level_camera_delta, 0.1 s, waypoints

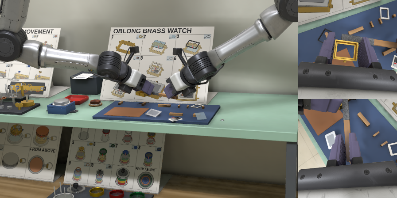R 53 394 1596, -55 58 61, 74 -1 67, 11. L -36 394 1668, 62 59 53, 65 0 -76, 45. Base. Camera 1331, -1 25 97, 100 5 0

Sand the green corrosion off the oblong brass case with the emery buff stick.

R503500496499500499489 L499500502501500500490 B500500500
